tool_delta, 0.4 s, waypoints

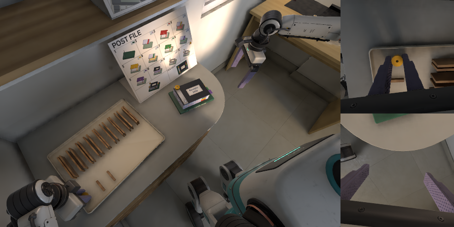R 353 574 510, 0 100 0, -6 0 100, 121. L -287 660 -11, 0 100 0, -80 0 60, 23. Camera 1507, 4 89 45, 100 -5 0

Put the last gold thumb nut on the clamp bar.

R500500500 L484498437500500489492
